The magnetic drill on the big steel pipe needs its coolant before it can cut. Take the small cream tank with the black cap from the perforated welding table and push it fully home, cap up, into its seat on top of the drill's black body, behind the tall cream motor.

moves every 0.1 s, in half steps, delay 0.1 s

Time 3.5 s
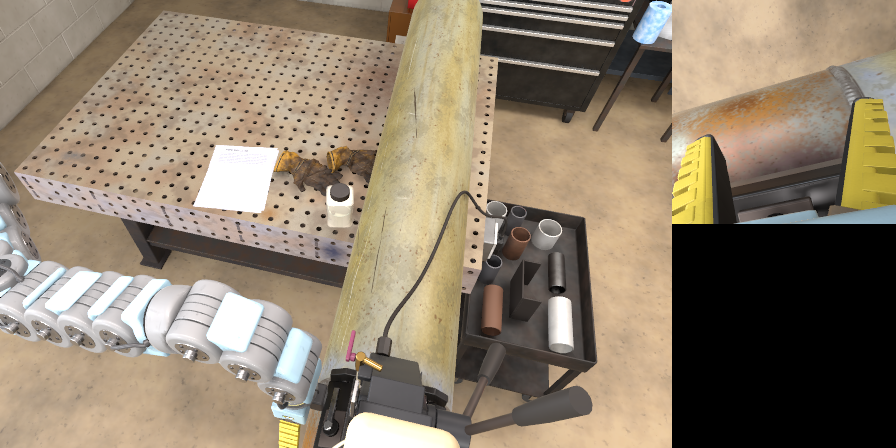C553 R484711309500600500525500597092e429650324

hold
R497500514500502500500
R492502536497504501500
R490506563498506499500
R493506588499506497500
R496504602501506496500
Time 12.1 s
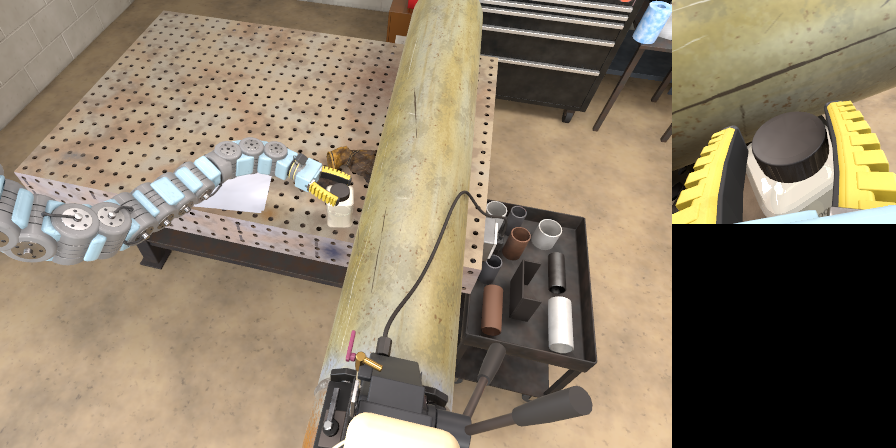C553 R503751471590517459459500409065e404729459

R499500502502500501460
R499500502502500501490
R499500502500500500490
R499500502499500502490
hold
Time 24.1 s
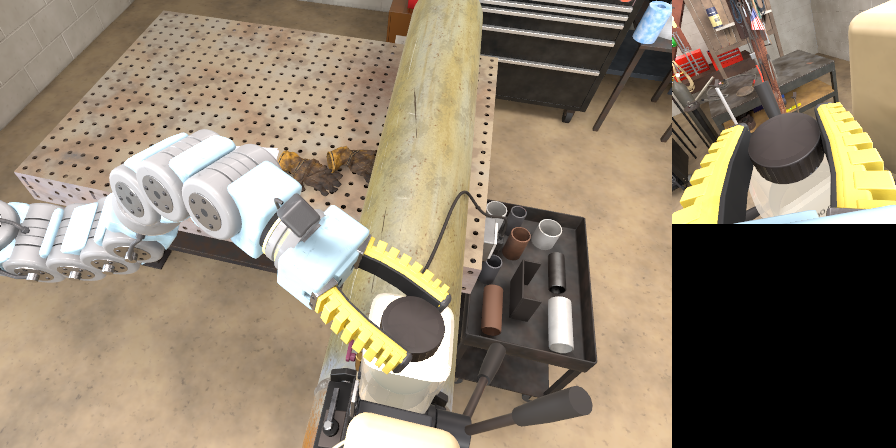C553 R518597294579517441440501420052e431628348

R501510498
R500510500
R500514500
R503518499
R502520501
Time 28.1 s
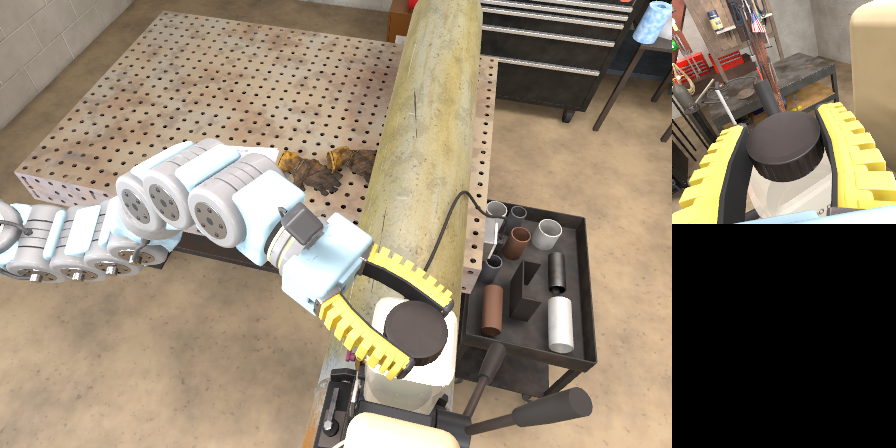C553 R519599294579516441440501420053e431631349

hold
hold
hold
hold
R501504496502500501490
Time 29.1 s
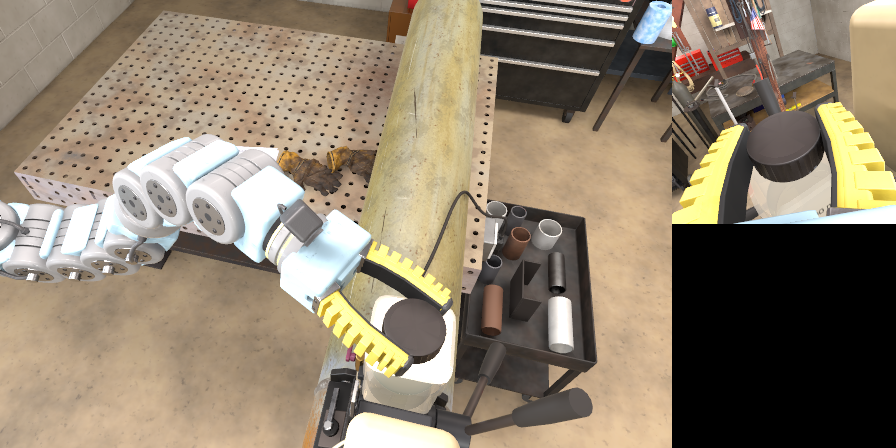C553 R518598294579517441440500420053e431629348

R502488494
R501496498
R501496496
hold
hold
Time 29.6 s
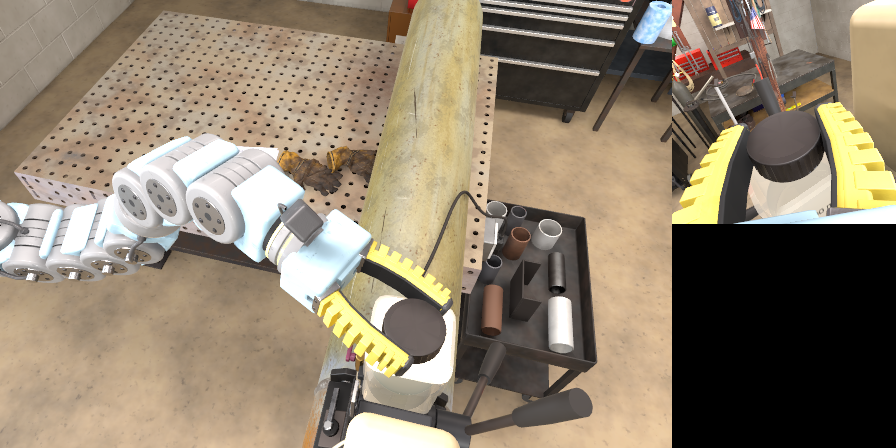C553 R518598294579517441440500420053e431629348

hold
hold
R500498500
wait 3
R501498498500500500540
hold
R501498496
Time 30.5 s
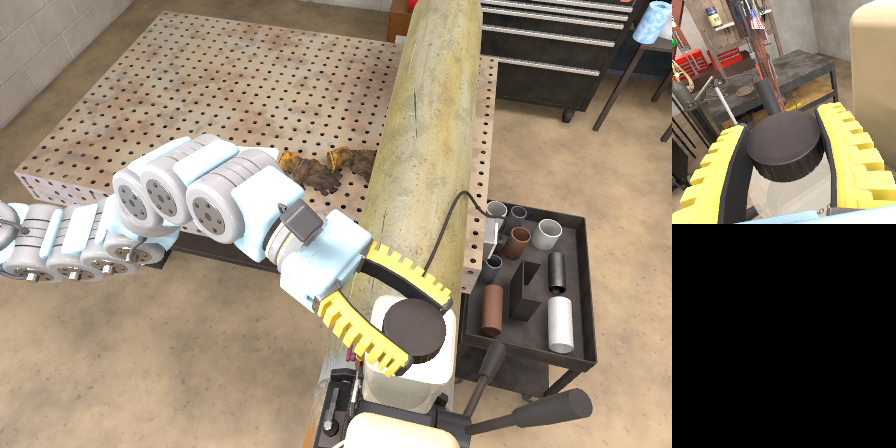C553 R518598294579517441440500420054e431629348

hold
hold
hold
hold
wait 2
R491498507
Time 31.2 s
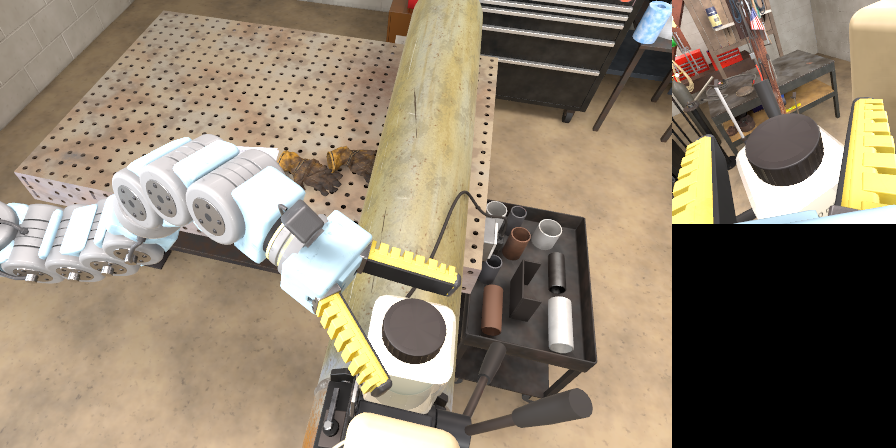C553 R518598293579517441440500420092e431628347

R479496515
R468494526
R457490532
R443484544
R437486550
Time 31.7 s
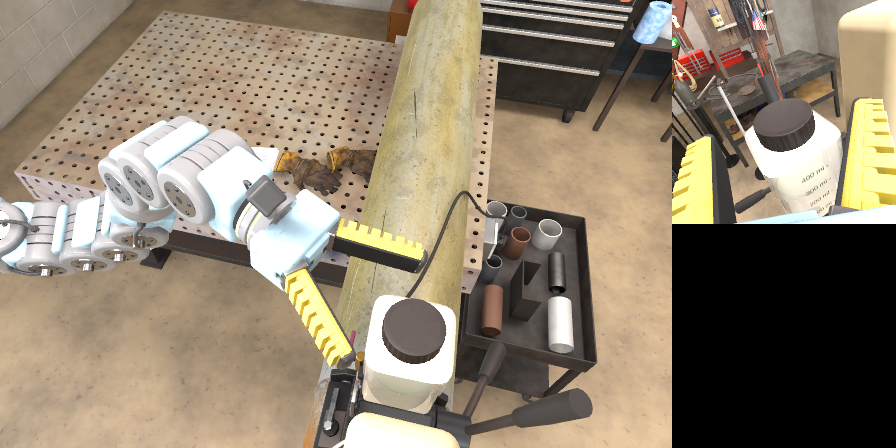C553 R509596300579517441441500420092e429630355

R443490544
R458490530e500496554
R478494517e506498528
Re505498509
hold
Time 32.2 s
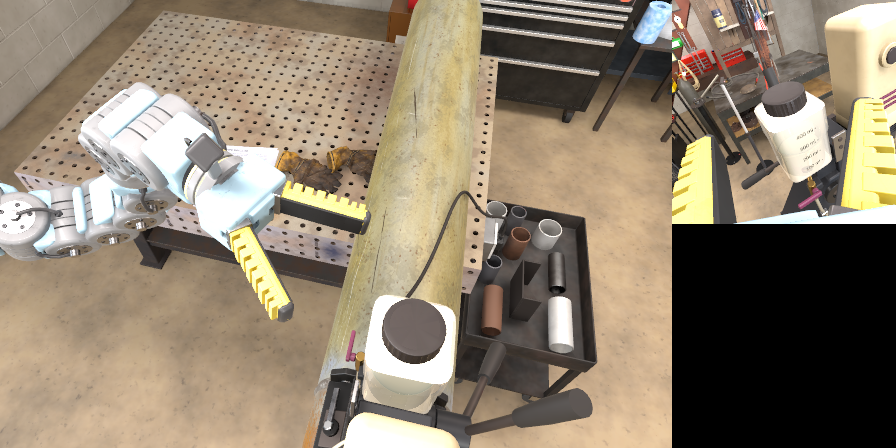C553 R498593309579517441441501420092e427630371

R501500503
hold
hold
hold
hold
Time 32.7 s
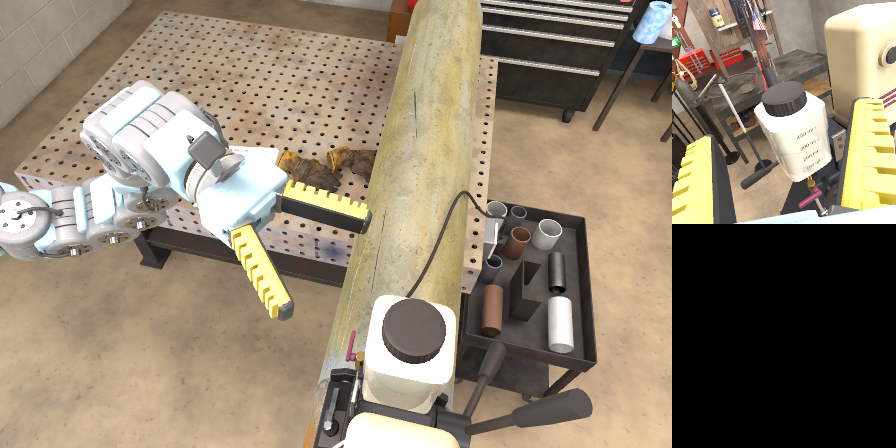C553 R498593309579517441440500420092e427630372

hold
hold
hold
hold
hold
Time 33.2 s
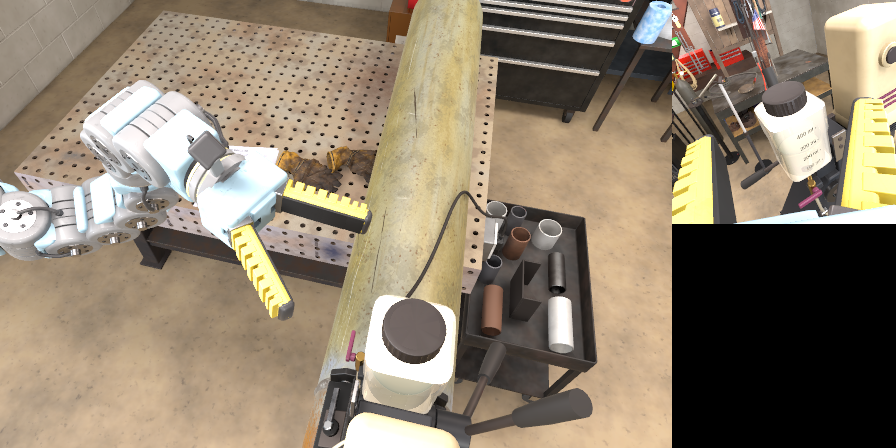C553 R498593309579517441440500420092e427630372

done
